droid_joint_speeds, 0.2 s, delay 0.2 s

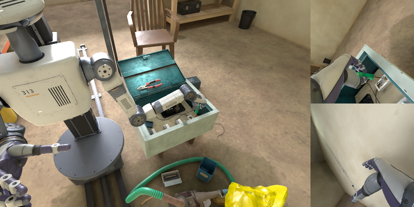R joints 133 21 -128 133 -8 -80 -154, 498 53 903, 46 89 1, 80 -43 41, 96, tips 15 -12 123, 21 106 124, 4 106 125, -13 107 122, -28 104 102. L joints 8 13 86 93 -11 -65 -13, 131 753 392, -19 9 -98, -20 -98 -5, 9, tips 14 -33 125, 23 -54 124, 6 -60 126, -10 -43 56, -22 -41 51. Torso joints 330. Base. Camera 702 199 1200, -65 27 -71, 41 91 -2

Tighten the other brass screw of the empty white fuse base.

[0.00, 0.00, 0.00, 0.00, 0.00, 0.00, 0.00, 0.00, 0.000, 0.000, 0.000, 0.000, 0.000, 0.000, 0.000, 0.000, 0.000, 0.000, 0.000, 0.000, 0.000, 0.000, 0.000, -0.29, 0.03, -0.06, -0.02, 0.63, 0.00, -0.51, 1.00, 0.000, 0.000, 0.000, 0.000, 0.000, 0.000, 0.000, 0.000, 0.000, 0.000, 0.000, 0.000, 0.000, 0.000, 0.000, 0.000, 0.000, 0.000, 0.00]
